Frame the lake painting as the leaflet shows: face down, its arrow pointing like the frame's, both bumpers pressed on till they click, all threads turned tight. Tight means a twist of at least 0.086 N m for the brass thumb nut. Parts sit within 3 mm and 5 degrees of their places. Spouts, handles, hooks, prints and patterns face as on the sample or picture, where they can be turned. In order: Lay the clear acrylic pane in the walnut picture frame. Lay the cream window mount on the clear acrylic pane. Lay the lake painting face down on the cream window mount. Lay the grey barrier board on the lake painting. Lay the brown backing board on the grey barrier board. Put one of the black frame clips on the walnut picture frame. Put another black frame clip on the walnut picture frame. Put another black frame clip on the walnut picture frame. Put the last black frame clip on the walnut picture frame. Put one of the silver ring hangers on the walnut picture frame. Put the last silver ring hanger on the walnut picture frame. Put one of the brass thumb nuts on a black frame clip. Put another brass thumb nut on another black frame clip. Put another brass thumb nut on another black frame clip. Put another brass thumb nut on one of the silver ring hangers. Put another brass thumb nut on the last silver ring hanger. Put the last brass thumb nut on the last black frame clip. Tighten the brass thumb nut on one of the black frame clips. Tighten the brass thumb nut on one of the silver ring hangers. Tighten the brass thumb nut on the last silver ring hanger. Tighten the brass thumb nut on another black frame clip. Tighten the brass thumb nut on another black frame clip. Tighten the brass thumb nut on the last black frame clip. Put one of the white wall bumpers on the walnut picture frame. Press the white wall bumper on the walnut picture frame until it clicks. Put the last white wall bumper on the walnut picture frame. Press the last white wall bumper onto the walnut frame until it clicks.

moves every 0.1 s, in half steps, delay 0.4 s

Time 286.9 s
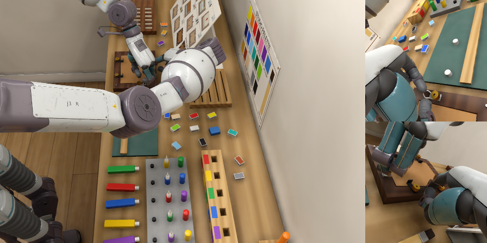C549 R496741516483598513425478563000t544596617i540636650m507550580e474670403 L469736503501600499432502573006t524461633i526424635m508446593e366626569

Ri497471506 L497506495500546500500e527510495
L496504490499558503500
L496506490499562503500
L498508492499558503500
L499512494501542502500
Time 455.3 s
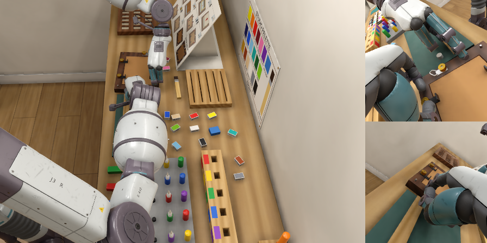C549 R465742480494597522482477596000t544596617i539636650m507550580e472685331 L483739507500600499501501600012t526466634i526421635m509445593e391638560

L488502519t502501501
Ri497476506 L487504506
Ri497476506 L483506503i501503499
L482506504i501504499
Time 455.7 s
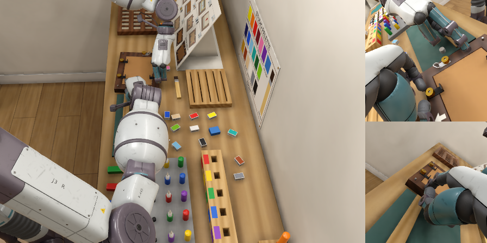C549 R465742480494597522482477596000t544596617i541636649m507550580e472686331 L484740512500600499501501600008t522461632i526420636m509445593e391638560

Ri496475507 L485506507i501505499
L498506497
L510506487i501506498
L512504488
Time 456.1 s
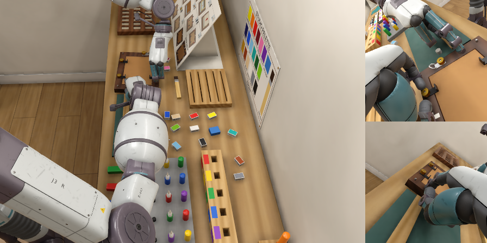C549 R465742480494597522482477596000t544596617i541636649m507550580e472686331 L481740512500600499501501600011t524462634i526418636m509445593e389637561

hold
Li499499500
L501504502i499498501
L501504502498496501500i500500501
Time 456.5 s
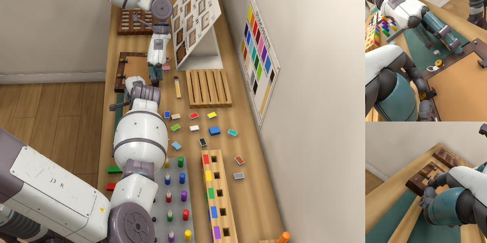C549 R465742480494597522482477596000t544596617i540636649m507550580e472686331 L481740510500600499501501600008t524463634i527423635m509445593e389638561

Ri498476507 L503504501498478501500t500500499i500501500
L504506502499458498500t501496498i501505498m500501498
L502506503499438498500t500499500i500500499m500501500
L500504504499428498500i500499500e443476521
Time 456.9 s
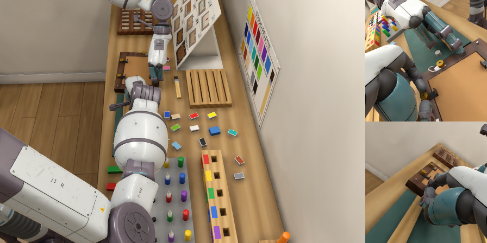C549 R465742480494597522482477596000t544596617i540636649m507550580e472685331 L481740510500600499500501600008t524462634i526422635m509445593e389638561

Ri497476506 L499502506497436499500m500500501
Ri497477506 L500502504497452499500t500499500i500501501
L501504502499474498500t500496500i500504501
Lt500495500
